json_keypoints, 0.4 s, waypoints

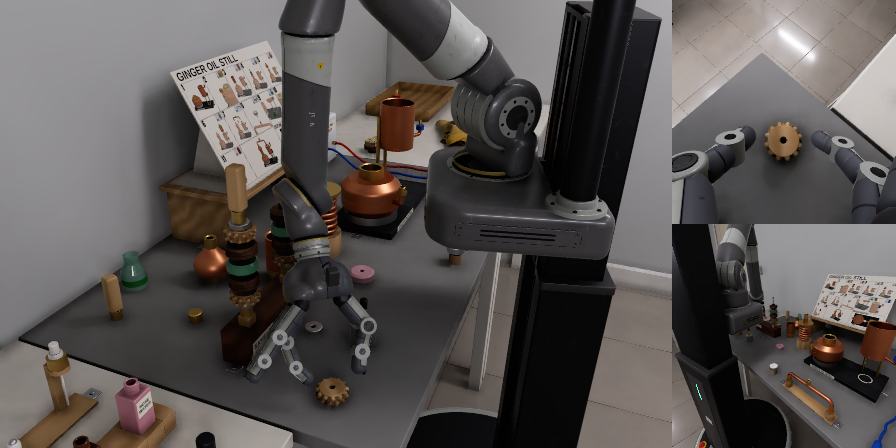R 296 288 839, -25 51 -82, 90 44 0, 63, tips 0 -45 176, 30 125 157, 0 42 178, -30 125 157. Base. Camera 166 1052 1477, 14 -88 -44, -99 -16 0
{"arm": {"points": [326.5, 226.4, 937.2, 258.9, 269.5, 838.8, 333.5, 306.0, 838.6], "thumb": [0.0, -44.5, 175.9], "index": [30.3, 125.0, 156.6], "middle": [0.0, 41.8, 177.9], "ring": [-30.3, 124.5, 156.9]}, "base": [0.0, 0.0, 0.000]}

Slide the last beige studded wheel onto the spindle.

{"arm": {"points": [326.6, 225.6, 909.9, 260.5, 270.6, 811.6, 333.4, 305.6, 811.9], "thumb": [0.0, -42.3, 175.9], "index": [30.3, 124.6, 156.5], "middle": [0.0, 40.0, 178.0], "ring": [-30.3, 125.3, 157.1]}, "base": [0.0, 0.0, 0.001]}
